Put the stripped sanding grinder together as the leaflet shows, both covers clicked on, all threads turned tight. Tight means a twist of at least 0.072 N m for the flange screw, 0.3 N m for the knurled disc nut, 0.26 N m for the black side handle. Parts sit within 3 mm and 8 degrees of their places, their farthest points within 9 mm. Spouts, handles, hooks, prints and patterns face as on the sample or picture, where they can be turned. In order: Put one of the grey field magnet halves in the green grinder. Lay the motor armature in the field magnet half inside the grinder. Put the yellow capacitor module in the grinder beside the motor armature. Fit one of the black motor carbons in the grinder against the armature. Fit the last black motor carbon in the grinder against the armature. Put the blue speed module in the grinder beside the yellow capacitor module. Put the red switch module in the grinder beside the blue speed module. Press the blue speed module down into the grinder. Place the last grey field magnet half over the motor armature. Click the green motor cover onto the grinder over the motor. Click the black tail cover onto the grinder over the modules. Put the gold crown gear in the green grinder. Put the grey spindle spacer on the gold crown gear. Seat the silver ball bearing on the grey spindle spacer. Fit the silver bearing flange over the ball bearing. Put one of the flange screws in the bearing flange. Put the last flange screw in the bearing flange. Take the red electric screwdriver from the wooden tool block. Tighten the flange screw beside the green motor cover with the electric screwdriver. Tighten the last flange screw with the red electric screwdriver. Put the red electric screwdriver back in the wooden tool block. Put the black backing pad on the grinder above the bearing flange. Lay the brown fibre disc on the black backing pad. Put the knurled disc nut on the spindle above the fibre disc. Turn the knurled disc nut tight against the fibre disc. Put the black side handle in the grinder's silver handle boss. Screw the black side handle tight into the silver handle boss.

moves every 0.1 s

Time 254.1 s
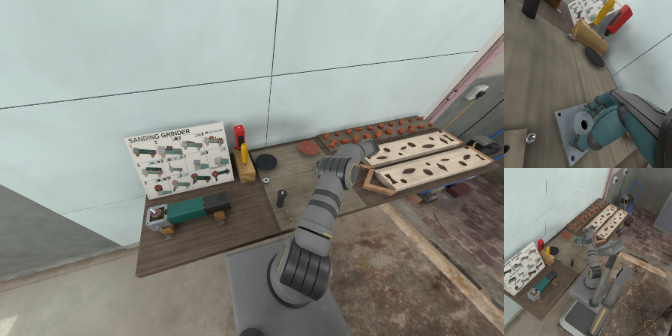C549 R593665385500600500412500548041t513511605i518563605m503566605e561596326

Rt500511498i500493499m500494499
Rt501519496i499489497m500492498
Rt501520496i499487497m500493499
Rt502521496i499485497m500492499
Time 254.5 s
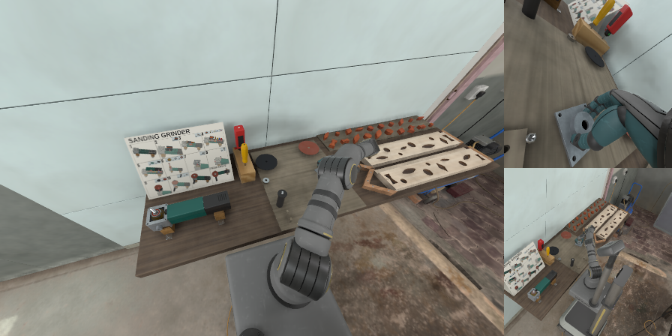C549 R593665385500600500412500548036t513513605i518561605m503562605e561596326

hold
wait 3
R497490502e494496501
R492479503500501500500
R479466506500502500500
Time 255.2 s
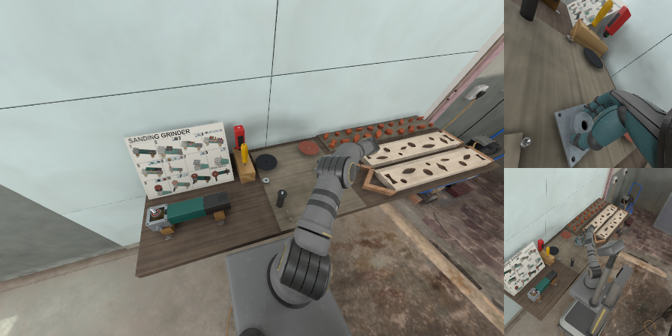C549 R592662385500600500412500548036t513513605i518561605m503562605e560595326

R464457508500503500500
R449454506500504500500
R439455502500504500500
R433459497e448449482
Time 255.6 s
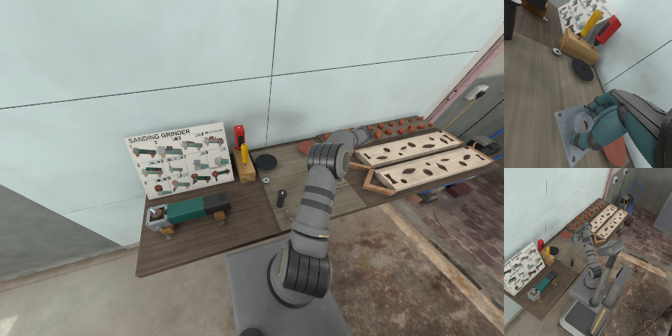C549 R577649387500600500414500552036t513513605i518561605m503562605e550582324

R430463492500503500500
R428467489
R427469486499503500500
R427471483
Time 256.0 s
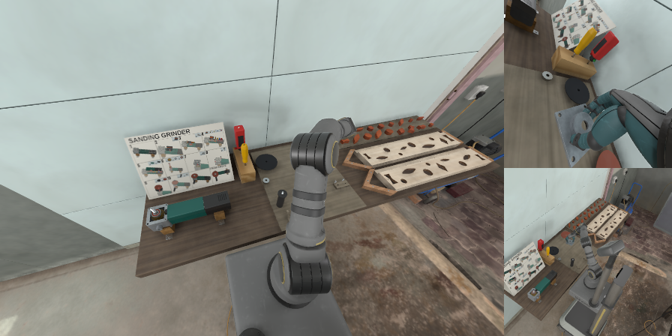C549 R556639384501600500416501554036t513513605i518561605m503562605e535568316

R427472481500502501500
R427474480500502501500
R427476479500502501500
R427478478
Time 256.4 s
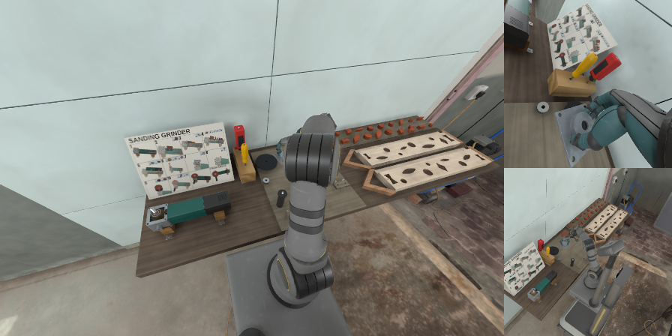C549 R534631378500600500417500556036t513513605i518561605m503562605e527557302

R427479476500502500500
R427481475
R427482474500502500500
R426485474500502501500
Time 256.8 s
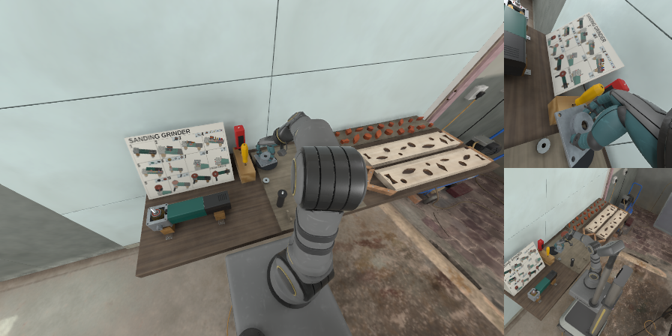C549 R512626371501600500418501558036t513513605i518561605m503562605e527551287

R426486474
R426488473500502501500
R427490472
R427492471500502501500t500521495
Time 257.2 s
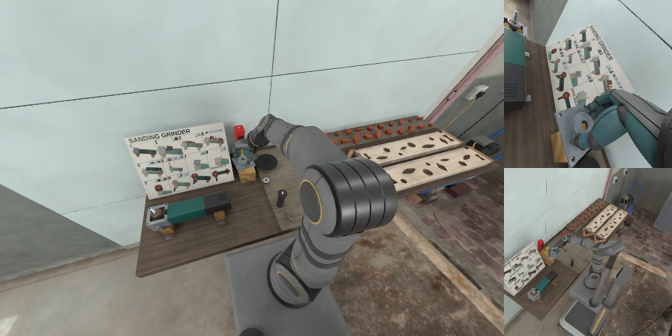C549 R489623363501600500420500559036t513513605i518561605m503562605e530549279

R427494471500502501500
R427496470
R427497470500502501500
R427499469500502500500
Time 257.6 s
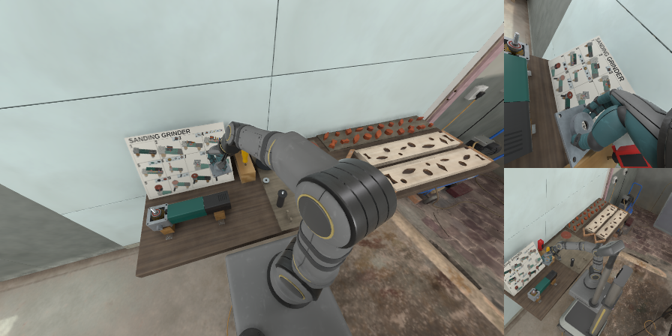C549 R467622354500600500421500561036t512513604i518561605m503563606e529549277

R428500467500503501500
R428502466
R429503464499503501500
R430504463t503521495m501492497
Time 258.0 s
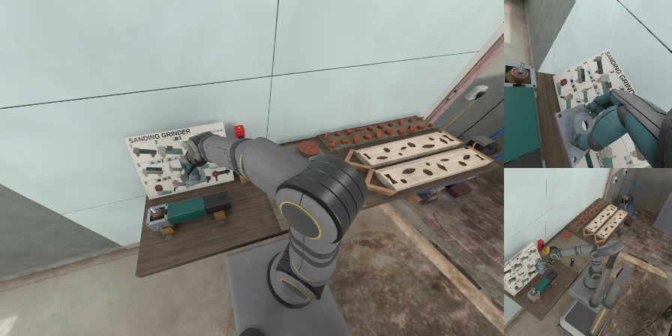C549 R445622343501600500422500563036t512513604i518561605m503563606e523550278

R431505461500503501500e466507501
R433506459500503501500
R436507456500504501500
R444508454500504501500
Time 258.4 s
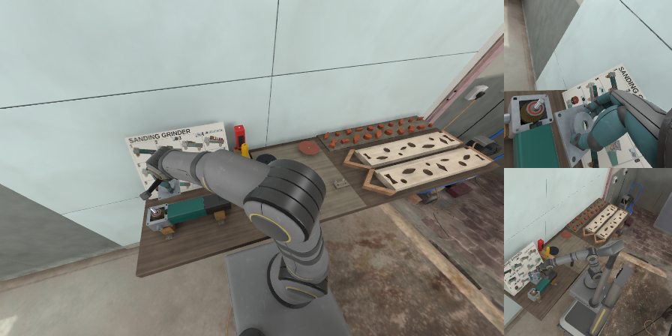C549 R425625331500600500424501565036t513513604i518561605m504562605e512552279

R453510455500504501500
R467512462500504501500
R480514472
R491511484500503500500
